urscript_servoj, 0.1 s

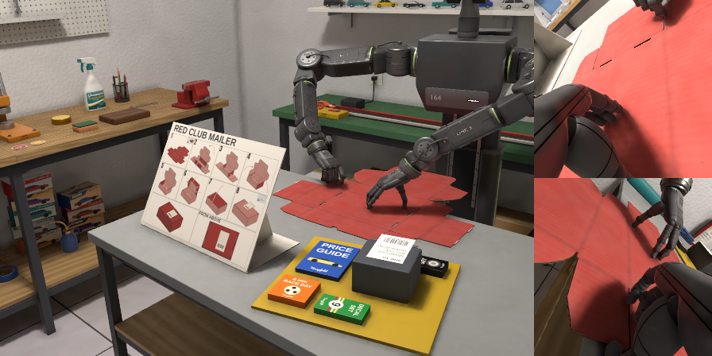R joints 82 79 -119 107 135 -27 -81, 399 -288 2, 7 14 -99, 39 91 16, 28, tips 12 11 91, 13 66 91, 5 36 62, -8 34 56, -18 32 50. L joints 90 14 -122 91 70 -21 26, 486 -73 13, 2 -3 -100, -40 92 -3, 81, tips 13 10 103, 18 -89 104, 3 -86 105, -11 -90 102, -24 -88 86. Torso joints 737. Base. Camera 1830 449 645, -77 -53 -36, -56 83 -4
servoj([1.4395, 1.3849, -2.0849, 1.8756, 2.3506, -0.4772, -1.4099]) # right
rq_move(166) # right
set_thumb([0.012, 0.011, 0.091]) # right
set_index([0.013, 0.066, 0.091]) # right
set_middle([0.005, 0.036, 0.062]) # right
set_ring([-0.008, 0.034, 0.056]) # right
set_little([-0.018, 0.032, 0.050]) # right
servoj([1.5657, 0.2480, -2.1272, 1.5844, 1.2253, -0.3629, 0.4543]) # left
rq_move(0) # left
set_thumb([0.013, 0.010, 0.103]) # left
set_index([0.018, -0.089, 0.104]) # left
set_middle([0.003, -0.086, 0.105]) # left
set_ring([-0.011, -0.090, 0.102]) # left
set_little([-0.024, -0.088, 0.086]) # left
set_torso([0.737])
set_base([0.000, 0.000, 0.0000])

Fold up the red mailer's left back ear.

servoj([1.4243, 1.3709, -2.0770, 1.8743, 2.3790, -0.4660, -1.4284]) # right
rq_move(174) # right
set_thumb([0.014, 0.013, 0.091]) # right
set_middle([0.005, 0.036, 0.063]) # right
servoj([1.5580, 0.2339, -2.1469, 1.5639, 1.2634, -0.3655, 0.4306]) # left
rq_move(49) # left
set_thumb([0.017, 0.007, 0.103]) # left
set_index([0.018, -0.089, 0.105]) # left
set_middle([0.004, -0.065, 0.107]) # left
set_torso([0.735])
set_base([0.000, 0.000, 0.0004])
